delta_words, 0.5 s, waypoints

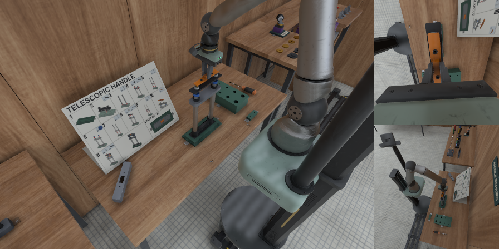R 88 576 819, -1 100 0, -72 -1 69, 15. Base. Camera 1633, 0 74 67, 100 0 0

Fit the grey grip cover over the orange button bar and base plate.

R open 15 B500500500
